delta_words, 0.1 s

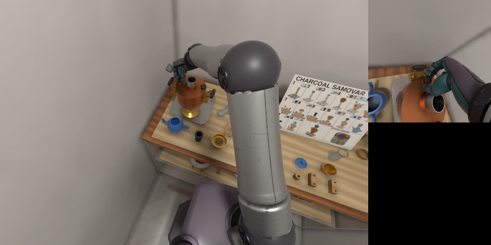R -19 603 608, 0 100 0, -49 0 87, 22, tips 15 27 125, 24 64 126, 6 64 125, -9 40 66, -21 39 60. Base. Camera 858, 0 86 51, 100 0 0

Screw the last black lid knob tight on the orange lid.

R right 0 tipaway 0 close 14t501507498i499496499m500498499l500500499 B500500500
